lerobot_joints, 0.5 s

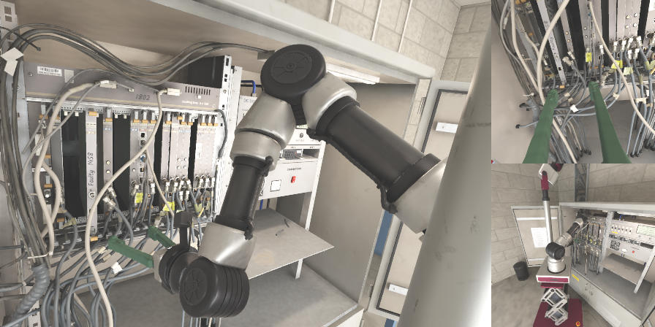R joints -48 56 38 134 19 -94 -28, 241 557 1094, 56 81 -18, 82 -57 -1, 64. Torso joints 321. Camera -212 284 1402, 96 13 -24, 16 -98 12
{"j1.pos": -48.4, "j2.pos": 56.3, "j3.pos": 37.8, "j4.pos": 134.2, "j5.pos": 19.4, "j6.pos": -93.6, "j7.pos": -28.2, "grip.pos": 67, "t1.pos": 321.3}

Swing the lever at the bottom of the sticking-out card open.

{"done": true}
